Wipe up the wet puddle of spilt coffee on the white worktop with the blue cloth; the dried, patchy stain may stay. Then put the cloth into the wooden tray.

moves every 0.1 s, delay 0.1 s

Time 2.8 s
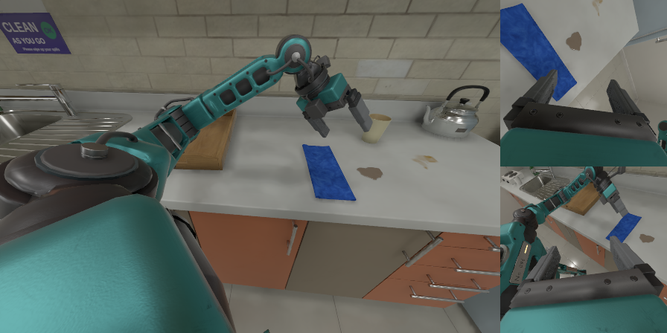C538 R568503268441549564575504566094e614537193 L561556351565576504556455430094e458545347

L511537517510494509500e511494502
L508534516510495508500e511496501
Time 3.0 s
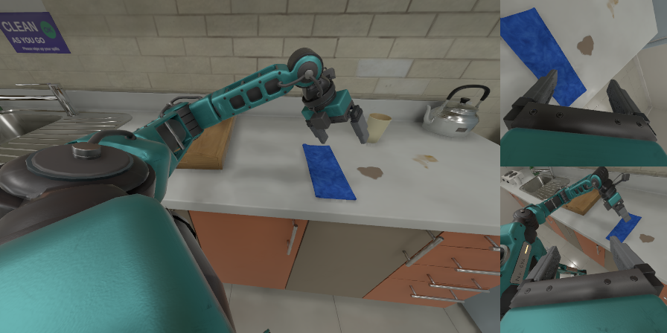C538 R568504268441549564575504566094e614537193 L563564355559580512562465430094e460544348

L506531516511496508500e511496501
L504528515511497508500e509493502
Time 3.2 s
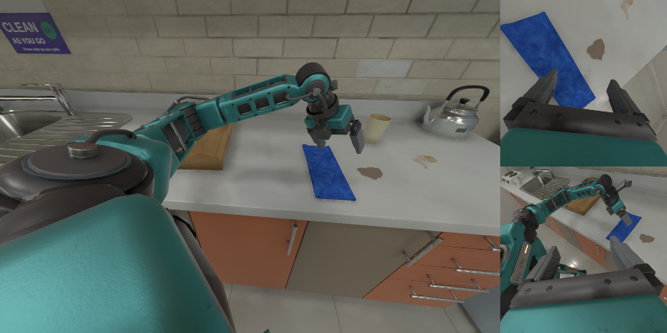C538 R568504268441549564575504566094e614537193 L564569357555581519565472429094e463544348

L502524515510498507500e507492502
L501520514509498506500e507495501
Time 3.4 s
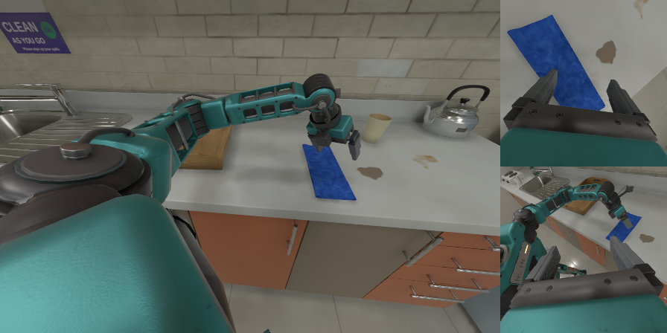C538 R568503268441549564575504566094e614537194 L564574361550583526567482428094e464541348

L500517513509498505500e508498500
L500515511508499504500e506498500
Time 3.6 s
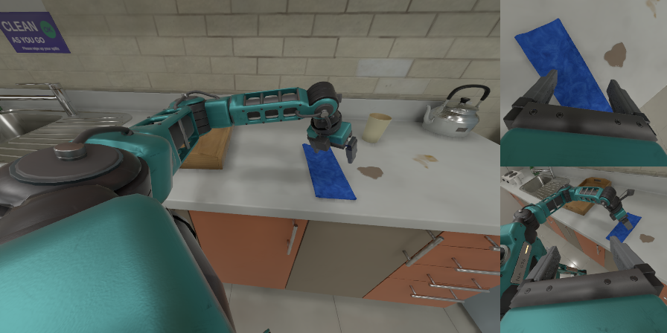C538 R568503268441549564575504566094e614537194 L565579364545582534569491428094e466541348

L499512509506500504500e505497500
L499509508505500503500e503495501
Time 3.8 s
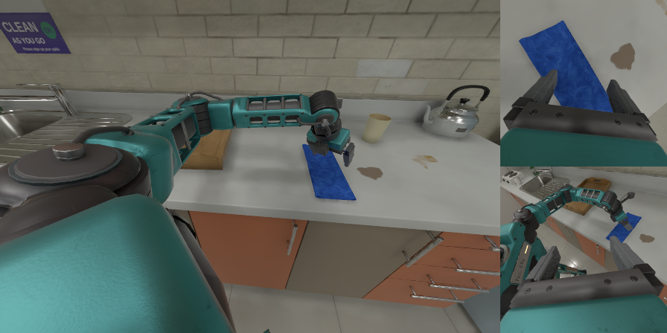C538 R568504268441549564575504566094e614537193 L564582366544582536569495428094e467541348

L499506506504500502500
L499503504503500501500
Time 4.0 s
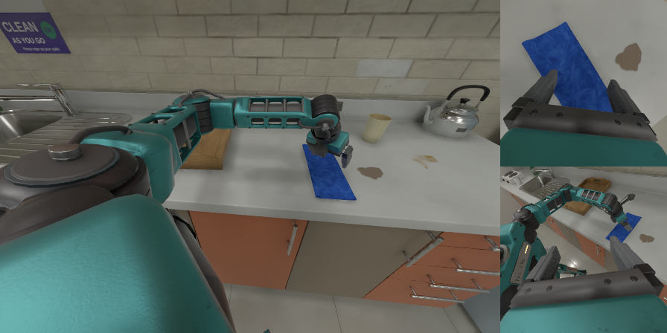C538 R568503268441549564575504566094e614536194 L564582367542582539569499428094e467539349

L500501501
hold
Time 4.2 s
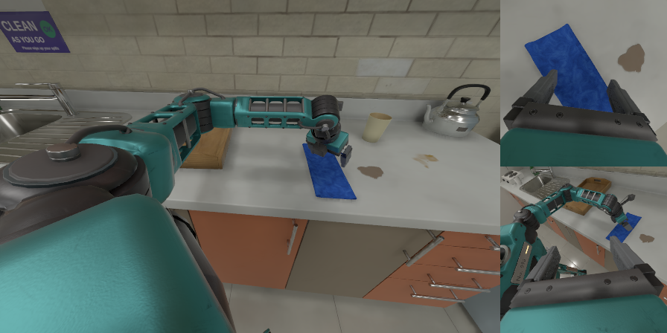C538 R568503268441549564575504566094e614536194 L564582368542581540569500428094e467539349

hold
hold
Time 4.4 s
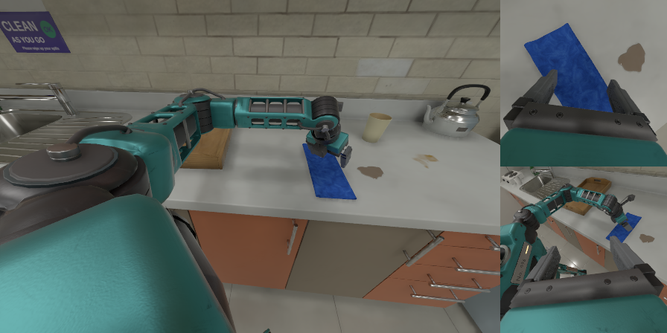C538 R568503268441549564575504566094e614536194 L564583368542581540569500428094e467539349

L500500500500500500472
L500502500
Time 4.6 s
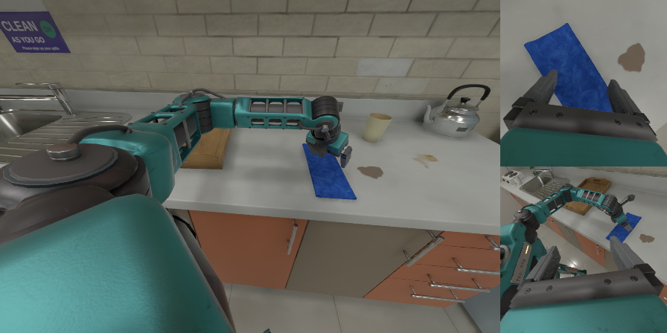C538 R568503268441549564575504566094e614536194 L564583368542581540569500428094e467539349

L499504500500499501500
L499505500
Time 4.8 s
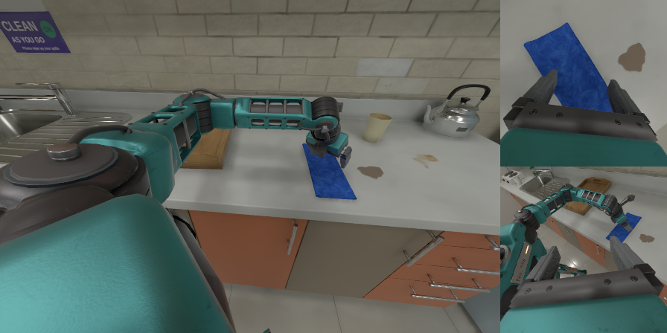C538 R568503268441549564575504566094e614536194 L564583368541582540570500428085e468539349

L500505500
L500506500
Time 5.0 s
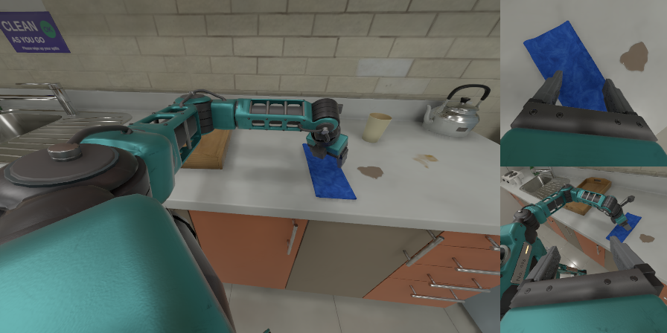C538 R568503268441549564575504566094e614536194 L564585368541582540570500428067e468540349

L500505499
L500505499
